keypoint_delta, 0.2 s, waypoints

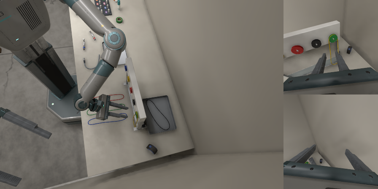R -247 488 2, 84 39 -38, -49 25 -83, 128. L 4 895 246, 84 54 -3, -3 0 -100, 40. Base. Camera 1949, 10 92 37, 99 -11 0

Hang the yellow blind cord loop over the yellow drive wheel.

R500500500500500500500500500 L507502499500500506498500497 B500500500
